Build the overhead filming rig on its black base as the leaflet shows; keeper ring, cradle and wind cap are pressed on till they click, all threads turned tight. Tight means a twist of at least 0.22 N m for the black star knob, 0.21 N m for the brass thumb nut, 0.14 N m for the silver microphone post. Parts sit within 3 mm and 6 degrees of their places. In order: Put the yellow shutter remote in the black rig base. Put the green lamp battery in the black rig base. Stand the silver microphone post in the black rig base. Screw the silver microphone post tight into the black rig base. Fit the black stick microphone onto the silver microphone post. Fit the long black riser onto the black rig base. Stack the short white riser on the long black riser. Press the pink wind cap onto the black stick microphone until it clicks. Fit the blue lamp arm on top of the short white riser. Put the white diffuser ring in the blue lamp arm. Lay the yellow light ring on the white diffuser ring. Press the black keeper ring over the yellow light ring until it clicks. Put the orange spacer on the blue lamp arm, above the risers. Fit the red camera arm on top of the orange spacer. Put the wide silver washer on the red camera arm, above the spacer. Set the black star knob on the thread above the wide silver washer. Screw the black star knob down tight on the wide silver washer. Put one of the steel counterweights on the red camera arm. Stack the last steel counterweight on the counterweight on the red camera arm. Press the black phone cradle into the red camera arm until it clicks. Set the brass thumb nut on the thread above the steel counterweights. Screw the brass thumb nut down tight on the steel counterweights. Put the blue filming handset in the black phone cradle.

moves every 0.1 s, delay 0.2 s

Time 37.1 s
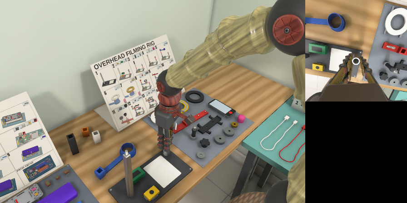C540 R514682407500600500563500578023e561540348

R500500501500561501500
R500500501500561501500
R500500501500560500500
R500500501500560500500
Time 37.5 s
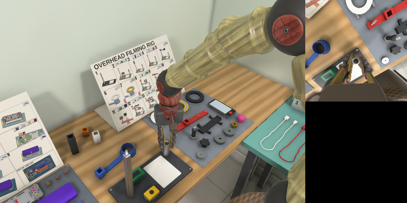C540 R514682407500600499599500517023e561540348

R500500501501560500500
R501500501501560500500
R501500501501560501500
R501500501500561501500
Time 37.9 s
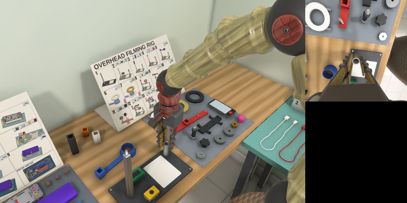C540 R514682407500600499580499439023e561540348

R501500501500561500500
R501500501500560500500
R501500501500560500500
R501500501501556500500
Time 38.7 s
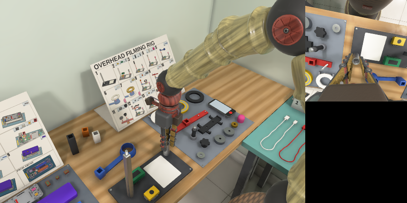C540 R514682407500600500441500419023e561540348

R501498500
hold
hold
hold
hold
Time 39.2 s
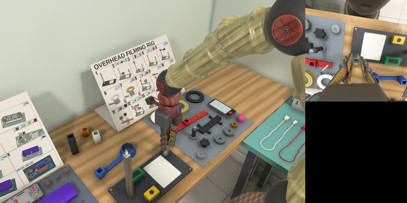C540 R514682407500600499440500420023e561540348

hold
hold
hold
R501498500500500500510
R501498500500500500509
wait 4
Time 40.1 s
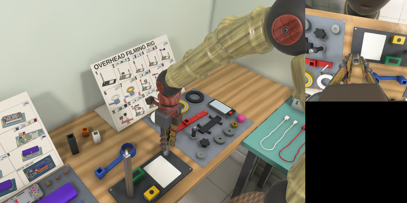C540 R514682407500600499440500420025e562540348

hold
R501500499500486500500
R501501500501464500500
R501501500501447501500
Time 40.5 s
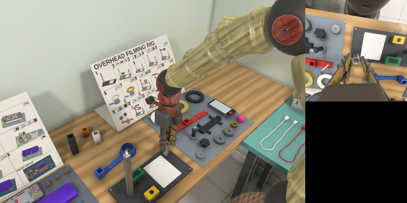C540 R513682407500600499440500420032e562540348

R501499500500441501500
R501498500500440500500
R501498500500440500500
R501499500500440500500
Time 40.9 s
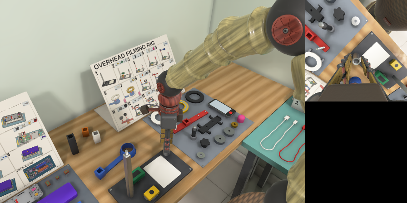C540 R513683407500600500508500400032e562540348

R502499500500441500500
R501499500500440500500
R501498500500440500500
R501498500500440500500
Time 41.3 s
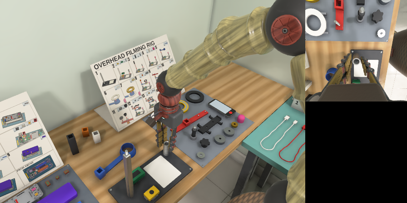C540 R514683407500600500578500438032e561541348

R501499500500441500500
R501499500500441501500
R501499500500440501500
R501498500501440500500
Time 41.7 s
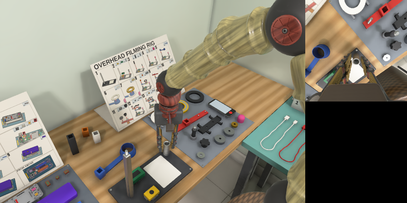C540 R513683407500600500599500516032e561541348

R501498499501440500500
R501498499500441500500
R501499500500441500500
R501499501500440500500
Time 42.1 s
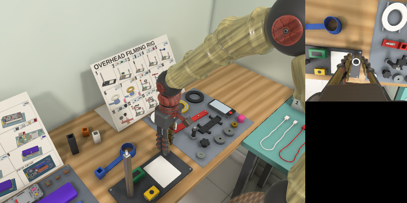C540 R513683407500600500563500577032e562541348

R501499500500440500500
R501498500500440500500
R501498499501440500500
R501498499501440501500
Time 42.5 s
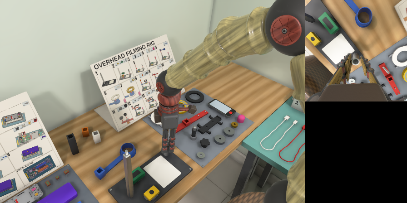C540 R513683407500600499476501597032e561541348

R501499499500441501500
R501499500500441500500
R501499501500440500500
R501498500500440500500
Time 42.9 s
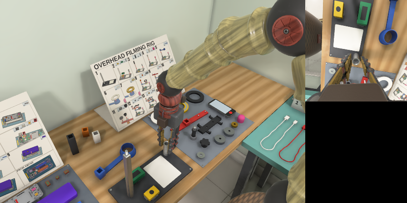C540 R513683407500600500418500557032e562541348

R501498500500441500500
R501498499501455500500
R501499499500477501500
hold
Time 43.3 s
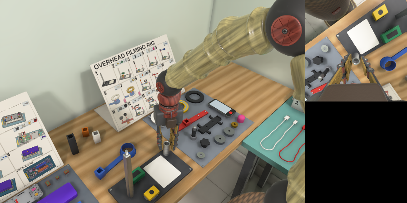C540 R513683407500600500405500469032e561541348

R502499501500500500500
hold
R501498500
R500498499500500500485
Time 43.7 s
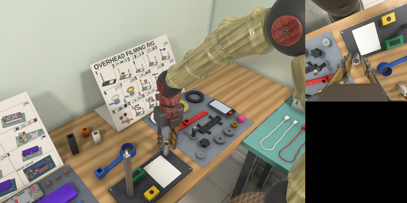C540 R514683407500600500409500459032e562541348

hold
hold
hold
hold
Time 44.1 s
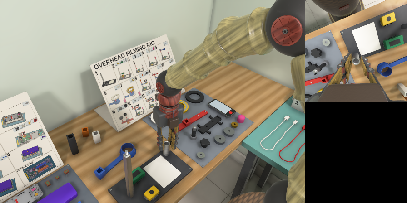C540 R513683407500600500409500459032e561541348

hold
hold
hold
hold
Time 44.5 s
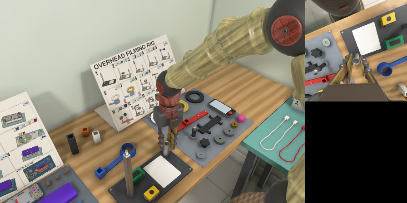C540 R513683407500600500409500459024e561541348

R501499500500500501490
R501499500500505501500
R501499500500525500500
R501499500500546500500
R501499500500558500500
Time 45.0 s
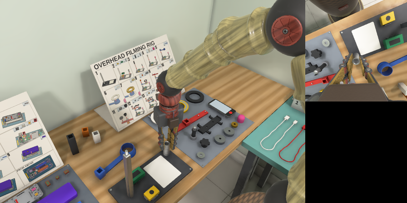C540 R514683407500600500407500464023e561541348

R501499500500560500500
R501499500500560500500
R501499500500560500500
R500499500500559500500
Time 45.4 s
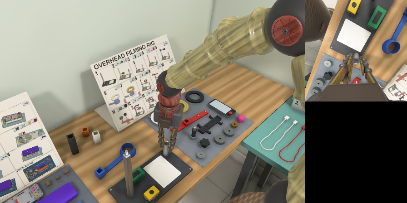C540 R514683407500600500408500540023e561541348

R500499500500559500500
R500499500500560501500
R500499500500560501500
R500499500500560501500
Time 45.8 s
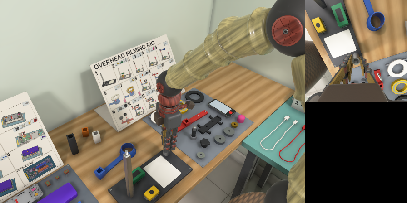C540 R514683407501600500466500594023e561541348

R500499500500560501500
R500499501500560501500
R500499501500560501500
R500499501500560501500
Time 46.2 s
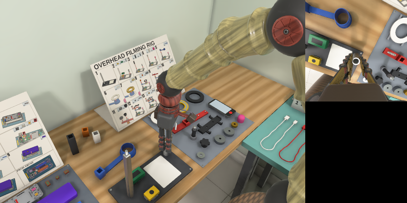C540 R514683407500600500547500588023e561541348

R500499501500560501500
R500499501500559501500
R500499501500559501500
R500499501500560501500
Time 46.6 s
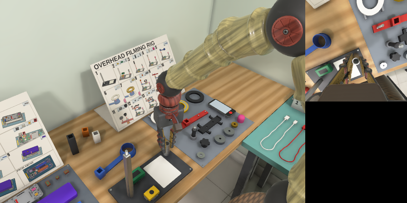C540 R514683407500600500597500525023e561541348

R500499502500560501500
R501499502500560500500
R501499501500560500500
R501499501501560500500
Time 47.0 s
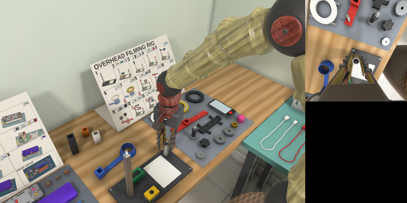C540 R514683407500600499589500455023e561541348

R501499501501560500500
R501499501500560500500
R501499501500560500500
R501499501500559500500
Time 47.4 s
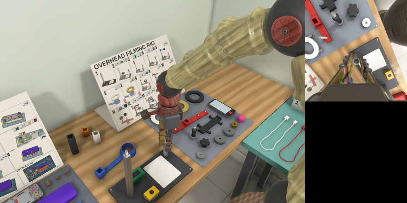C540 R513683407500600500517500401023e561541348

R502499501500554500500
R502499500500535500500
hold
hold
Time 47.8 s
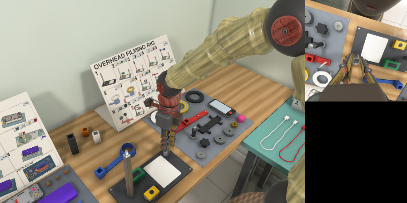C540 R513683407500600500450500413023e561541348

R501498500500500500510
R501498500500500500509
hold
hold
hold
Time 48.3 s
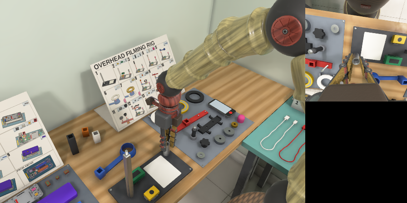C540 R513683407500600500439500421024e562541348

R501499500
hold
R501499500500485500500
R501499500500463500500
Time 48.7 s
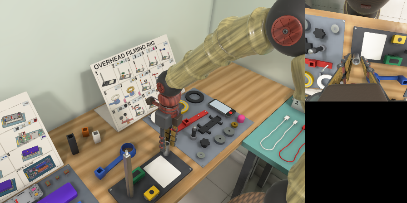C540 R513683407500600500439500421032e562541348

R501499500500447500500
R501498499500441500500
R502498499500440500500
R502498499500440500500
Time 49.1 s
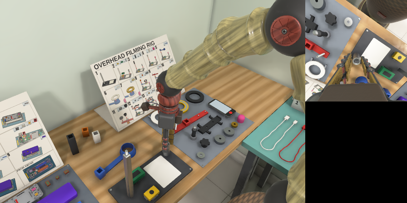C540 R513683407500600500487500401032e561541348

R501499500500440500500
R501499500500440501500
R501499500500440501500
R501498500500441500500
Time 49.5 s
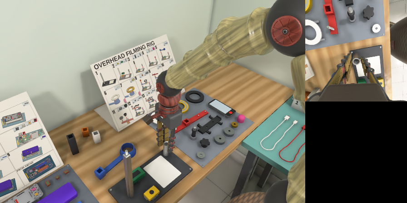C540 R514683407500600500556500417032e561541348

R501498500501441500500
R501499500500440500500
R502499500500440500500
R501498500500440500500
